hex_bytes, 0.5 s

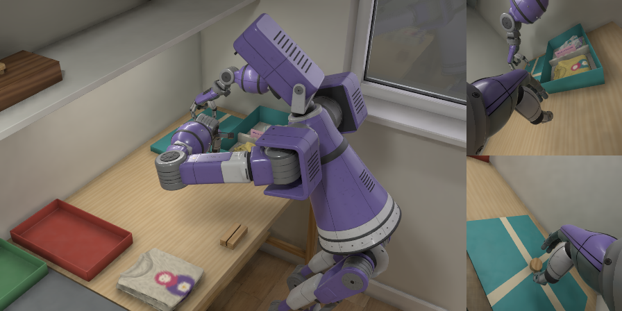R -124 1177 2048, -2 100 0, -99 -2 11, 56, tips 15 11 124, 24 82 125, 6 83 126, -10 40 66. L -67 1138 1720, 0 100 7, -8 7 -99, 30, tips 15 -24 124, 21 -69 125, 4 -70 126, -13 -70 122. Base. Camera 1281, 0 55 83, 100 0 0

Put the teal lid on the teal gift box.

7DC82D89480080080081A7FF83A8008027EB8038007D27FA800800800800800800800800800AF3800800800800800800800800800800800800800800800
